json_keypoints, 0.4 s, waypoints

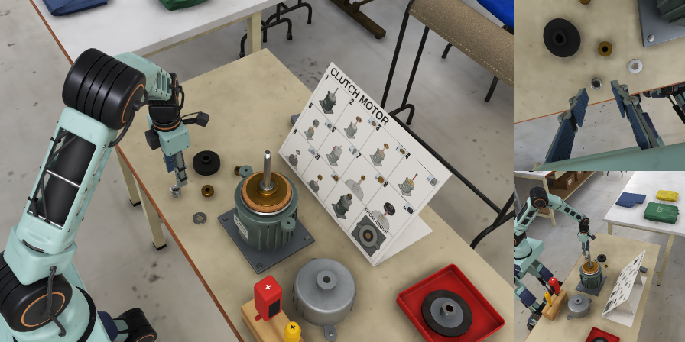R 405 268 100, 0 0 -100, 0 -100 0, 46. Base. Camera 140 -520 1130, 33 52 -79, 84 -54 0
{"arm": {"points": [405.4, 267.4, 219.9, 404.9, 300.7, 100.0, 404.8, 234.4, 99.9]}, "base": [0.0, 0.0, 0.000]}

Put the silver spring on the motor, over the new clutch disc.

{"arm": {"points": [397.9, 277.0, 187.0, 397.8, 310.9, 67.2, 397.7, 244.6, 66.8]}}
